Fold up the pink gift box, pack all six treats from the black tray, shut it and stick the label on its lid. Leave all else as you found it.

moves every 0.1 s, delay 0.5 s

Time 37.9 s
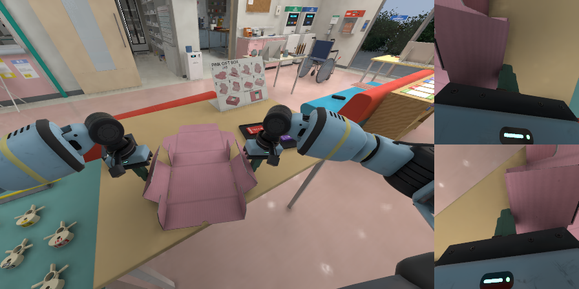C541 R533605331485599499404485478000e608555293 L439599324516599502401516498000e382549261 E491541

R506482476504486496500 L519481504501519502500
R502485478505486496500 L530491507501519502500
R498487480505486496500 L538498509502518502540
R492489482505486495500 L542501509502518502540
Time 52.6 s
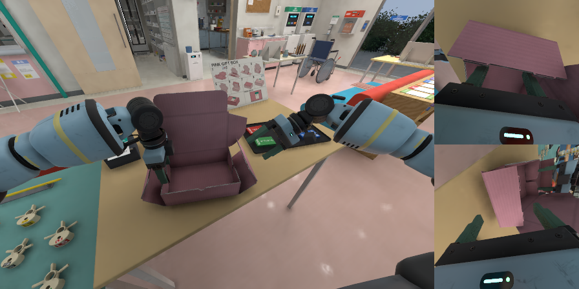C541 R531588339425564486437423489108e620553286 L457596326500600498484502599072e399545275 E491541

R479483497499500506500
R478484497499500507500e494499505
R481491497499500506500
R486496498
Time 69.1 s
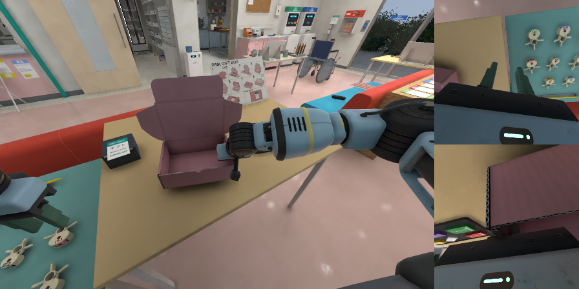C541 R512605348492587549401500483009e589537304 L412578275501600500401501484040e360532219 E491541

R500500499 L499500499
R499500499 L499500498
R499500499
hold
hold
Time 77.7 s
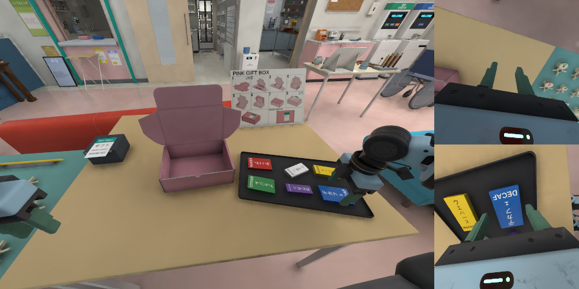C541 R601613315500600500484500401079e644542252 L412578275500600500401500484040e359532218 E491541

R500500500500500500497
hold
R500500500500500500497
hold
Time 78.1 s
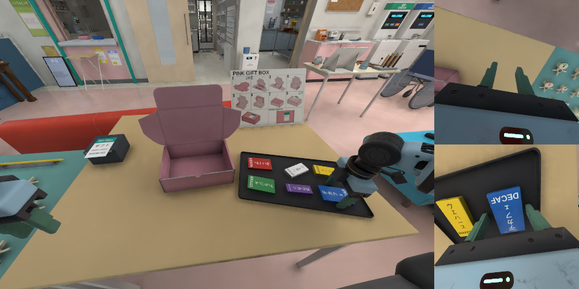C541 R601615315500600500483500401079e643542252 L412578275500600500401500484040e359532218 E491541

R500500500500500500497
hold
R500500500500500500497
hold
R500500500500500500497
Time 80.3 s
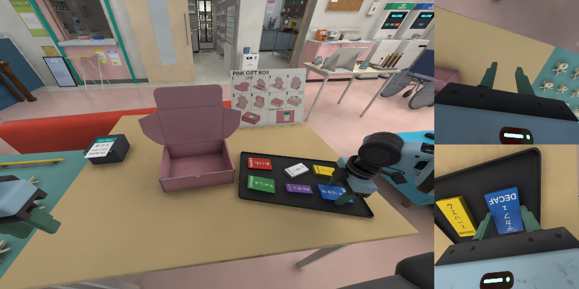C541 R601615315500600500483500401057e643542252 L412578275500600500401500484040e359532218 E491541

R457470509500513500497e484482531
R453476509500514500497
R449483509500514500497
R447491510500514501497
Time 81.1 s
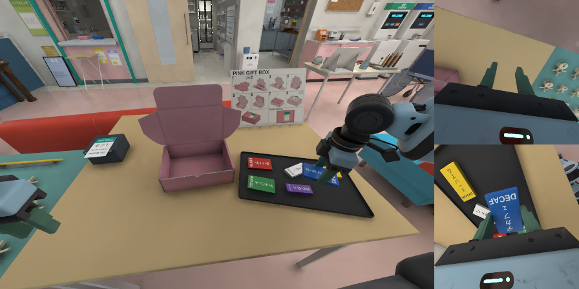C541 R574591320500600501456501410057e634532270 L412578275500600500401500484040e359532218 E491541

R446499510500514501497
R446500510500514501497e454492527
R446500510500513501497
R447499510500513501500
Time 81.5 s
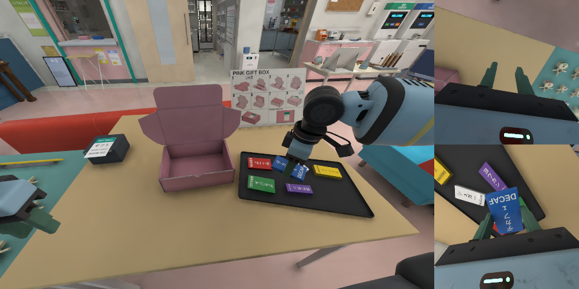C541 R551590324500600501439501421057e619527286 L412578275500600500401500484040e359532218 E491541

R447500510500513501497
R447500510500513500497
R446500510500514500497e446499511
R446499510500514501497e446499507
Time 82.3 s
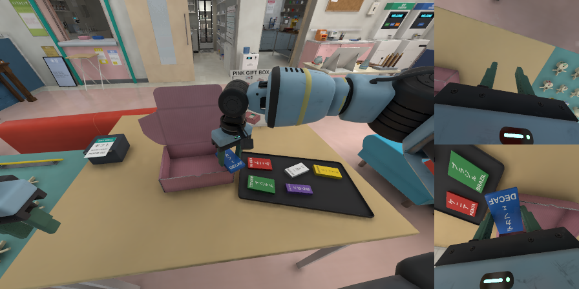C541 R505590332500600500412500452057e576524305 L412578275500600500401500484040e359532218 E491541

R458521509500511500500e449519490
R469535507501507500500
R484546505501503500497
R496548503501501501497
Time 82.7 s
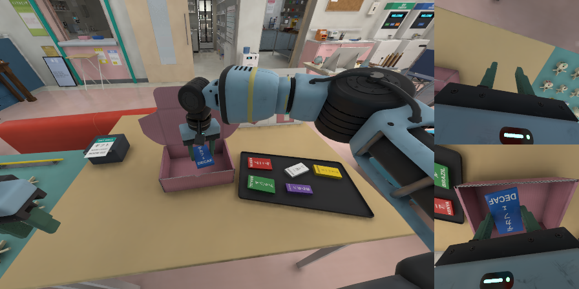C541 R481590337500600500404500472057e551527305 L412579275500600500401500484040e359532218 E491541

R501539501501500501497
R502522501501500500514
R501509501
hold
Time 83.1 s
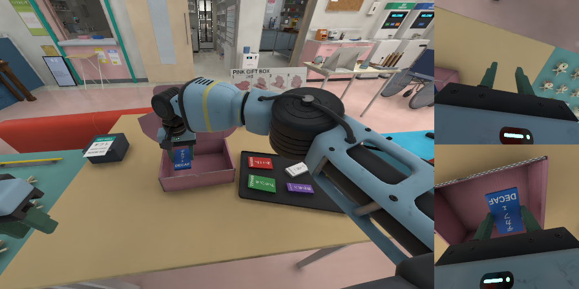C541 R467601339500600500401500483057e534536301 L412577274500600500401500484040e360531218 E491541

hold
R500496500
R500477500e501485500
R502457500e505474501
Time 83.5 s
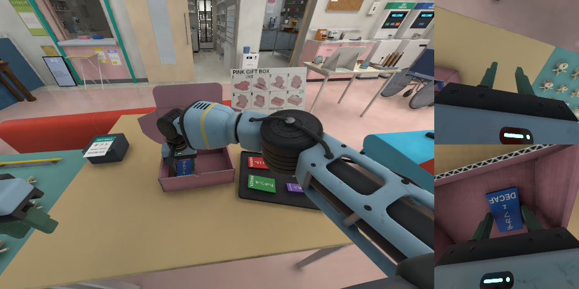C541 R467613339500600501401500483071e533542301 L412577275500600500401500484040e359531218 E491541

R509450500500499500500e514469503
R517457500499496500510e521474505
R524469503499490500500e527479506
R528481503500485500500
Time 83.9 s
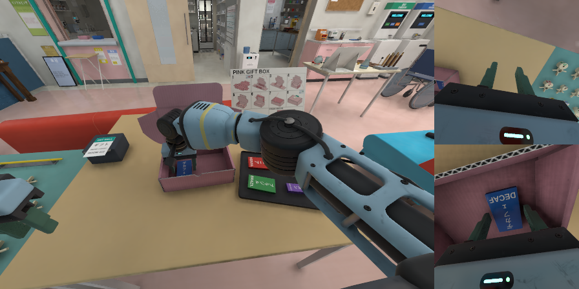C541 R467607340500600501401500483071e533541301 L412578275500600500401500484040e359532218 E491541

R533491503500482500500
R537496504500481500500
R540499505500481499500
R540500505500481499500
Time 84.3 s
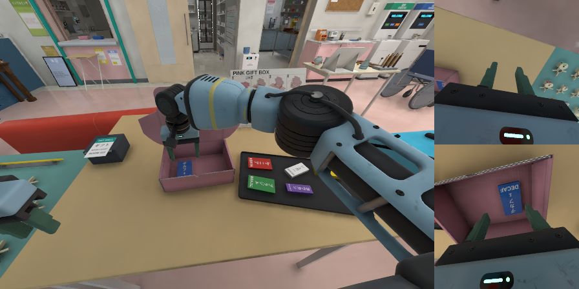C541 R474592340500600500403500476081e542529303 L412578275500600500401500484040e359532218 E491541

R541500505500481500500e537497501
R541500504500482500500e537497499
R541500504500482500500e537499497
R541501504500481499500e535502496
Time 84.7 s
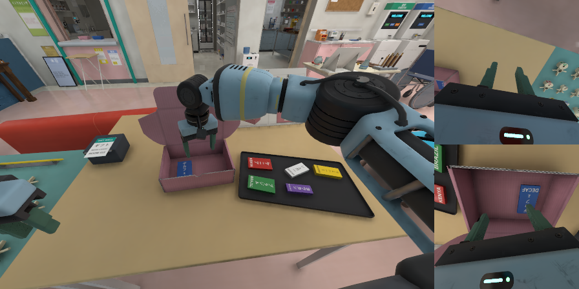C541 R489589342500600501413500450081e558527306 L412578275500600500401500484040e359532218 E491541

R541501505500481499500e532501495
R540502505500482499500
R540504504500482499500
R538508504500481500500
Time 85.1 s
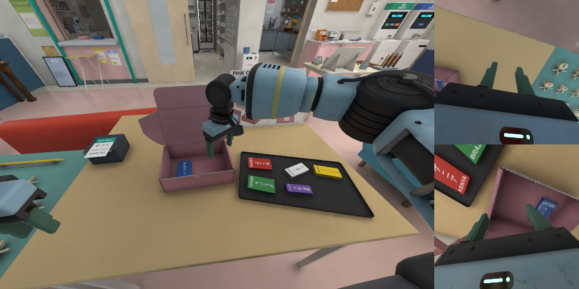C541 R507590344499600501430500428081e574527305 L412578275500600500401500484040e359532218 E491541

R536514504500481500500
R535519504500482499500e524508492
R533523504500482499500e521510492
R530523504500482499500e518512493
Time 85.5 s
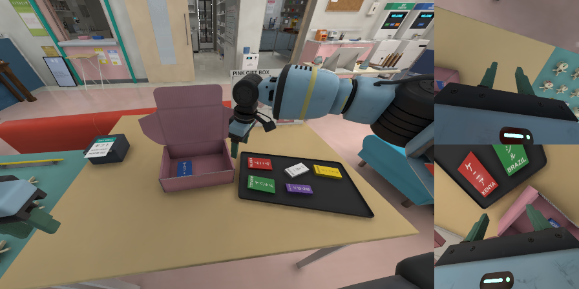C541 R525590346500600501453501412081e589528303 L412578275500600500401500484040e359532218 E491541

R519515502500489500500e512508495
Re504500498
hold
hold
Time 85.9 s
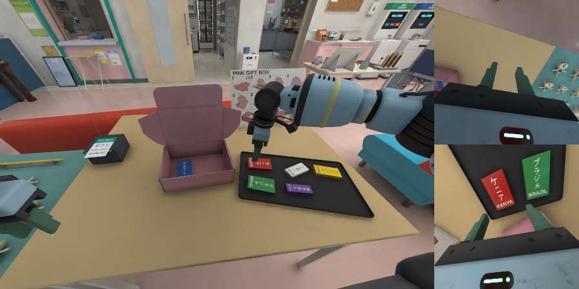C541 R540598348500600501480501402081e600532299 L412578275500600500401500484040e359532218 E491541

hold
hold
R499512501500500500496
R498524502499500499500
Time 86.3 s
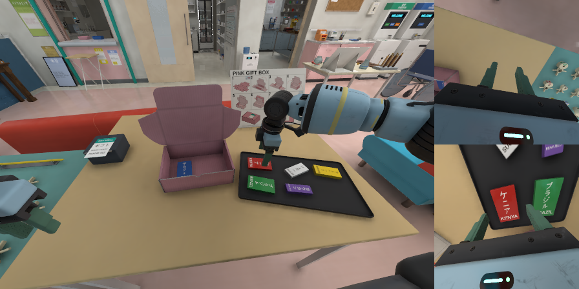C541 R545602348499600501490500401081e603534298 L412578275500600500401500484040e359532218 E491541

R499528501
R499523500
R500516500
R500509500
R500504500
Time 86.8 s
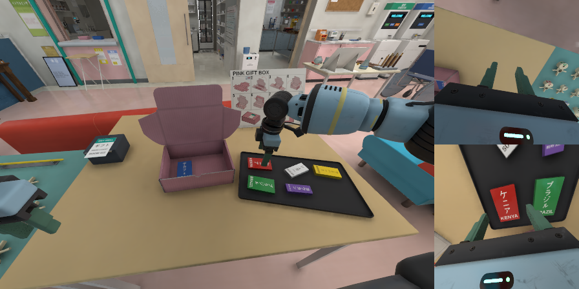C541 R544606348500600500489500401077e601537299 L412578275500600500401500484040e359532218 E491541

hold
hold
R500500500500500500497
R500500500500500500497
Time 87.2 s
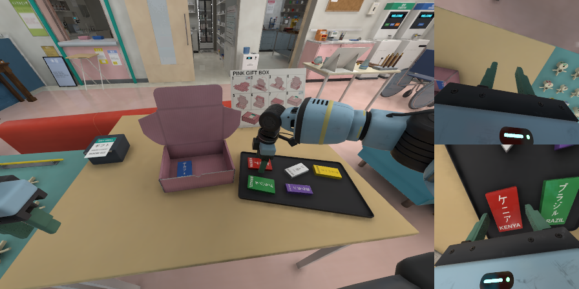C541 R544615349500600500489500401077e600540299 L412578275500600500401500484040e359532218 E491541

R500500500500500500497
hold
R500500500500500500497
hold
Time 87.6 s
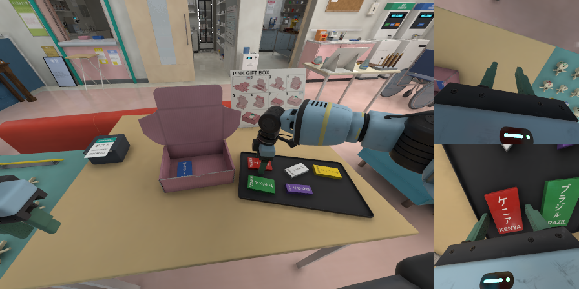C541 R544615349500600500489500401074e600541299 L412578275500600500401500484040e359532218 E491541

R500500500500500500497
hold
R500500500500500500497
hold
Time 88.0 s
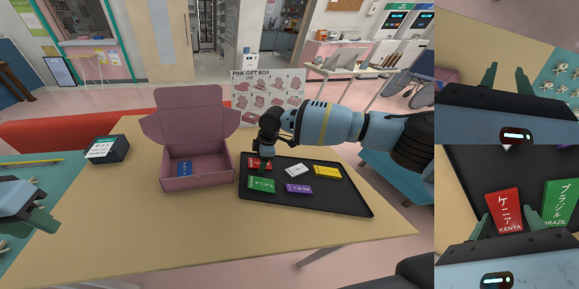C541 R544615349500600500489500401068e600541299 L412578275500600500401500484040e359532218 E491541

R500500500500500500497
hold
R500500500500500500497
hold
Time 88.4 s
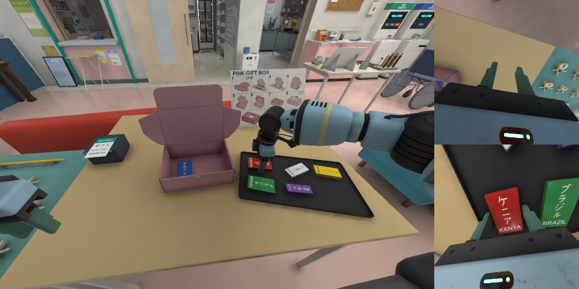C541 R544615349500600500489500401062e600541299 L412578275500600500401500484040e359532218 E491541

R500500500500500500497
hold
R500500500500500500497
R500500500500500500497
R500500500500500500497
R500500500500500500497
R500500500500500500497
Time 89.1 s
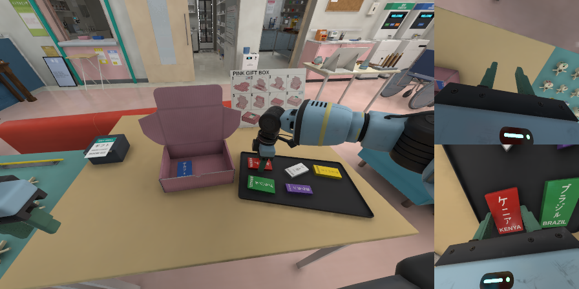C541 R544615349500600500489500401057e600541299 L412578275500600500401500484040e359532218 E491541

R498489500500500500497
R495470499501500501497
R490456498501498501497e500479499
R485454498500495500497e493475501
R475461497500493500497
R465470497500493500497
R458482496499493499497
R454491496500494500497
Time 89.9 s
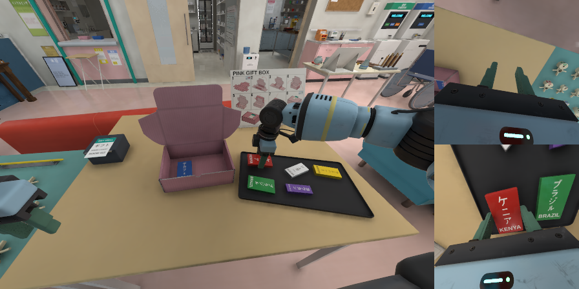C541 R542604348499600501490501400057e601535299 L412578275500600500401500484040e359532218 E491541

R452498496500494500497e463497509
R451501496500493500500e458498509
R451502496500493500497e458501507
R452505495500493500497e459505504
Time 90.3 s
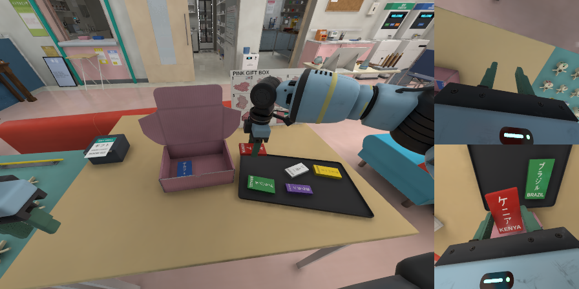C541 R528591347500600500501500400057e591529302 L412578275500600500401500484040e359532218 E491541

R459515496500494500497e463509503
R471530498500497501497e474515502
R484541500500499501497
R494546501501500500497
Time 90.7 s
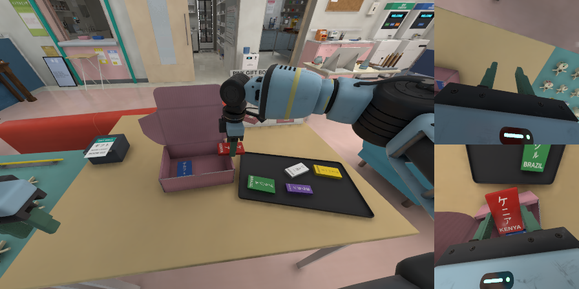C541 R507590345500600500511500401057e573529306 L412578275500600500401500484040e359532218 E491541

R499541500501500500497
R500527500500500500497
R500513500500500500514
hold
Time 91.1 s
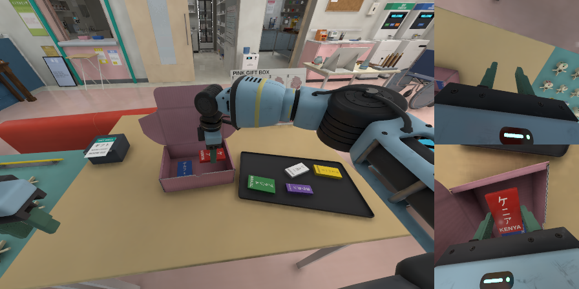C541 R494602344500600500516500401057e561535307 L412578275500600500401500484040e359532218 E491541

R500501500
hold
R500489500
R500468499e503481500
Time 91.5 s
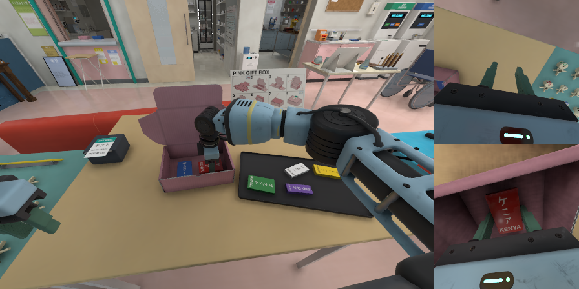C541 R493614344500600500516500401058e559542307 L412578275500600500401500484040e359532218 E491541

R504453498500500500507e509472499
R511451495500500500500e517472498
R522461490500503500500e529476497
R534473485500508500500
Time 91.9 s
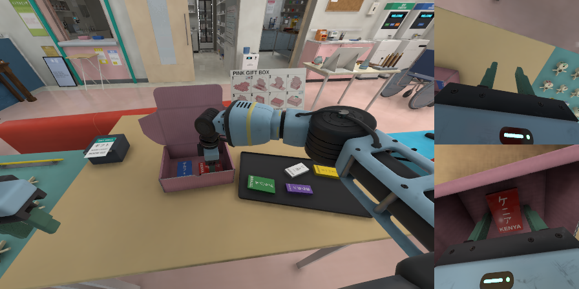C541 R493613344500600500516500401071e560542307 L412578275500600500401500484040e359532218 E491541

R542486482500512500500
R545495480499512500500
R546500479499511500500e548496488
R547501479499511500500e547496485
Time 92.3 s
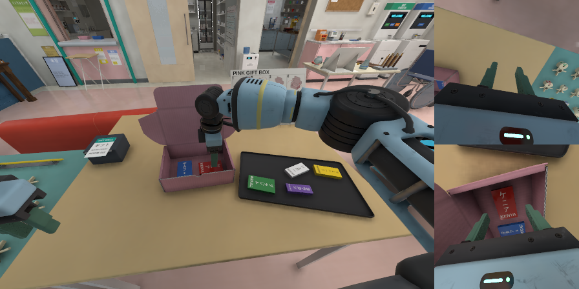C541 R498594342500600501515501401078e567530306 L412578275500600500401500484040e359532218 E491541

R546505480500511500500e545500483
R544512481500511500500e542506482
R540523482499511500500e536511483
R535531485499511500500e532515484
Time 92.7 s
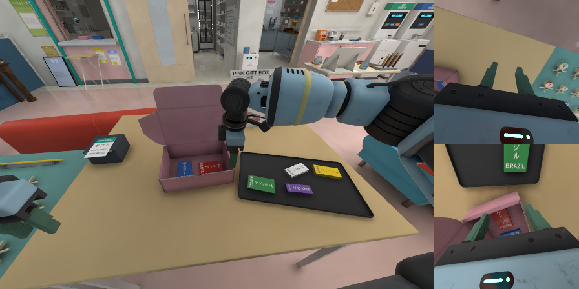C541 R517590333500600501498501400078e588527303 L412578275500600500401500484040e359532218 E491541

R525528489499508500500e522513488
R512514495500504500500
hold
hold
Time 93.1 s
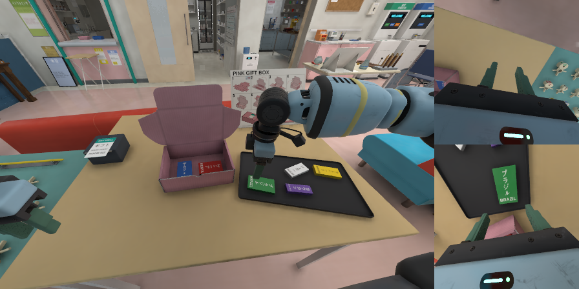C541 R536595325499600501481501402078e607529295 L412578275500600500401500484040e359532218 E491541

R500500500
R498507503499499499500
R495518508499497499500
R494525509
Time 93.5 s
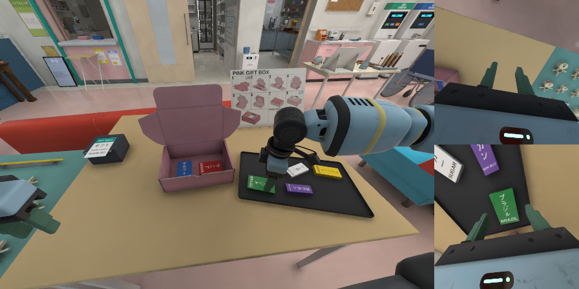C541 R542602322499600501474500404078e613532292 L412578275500600500401500484040e359532218 E491541

R497525504500499500500
R499520501
R500513500
R500506500
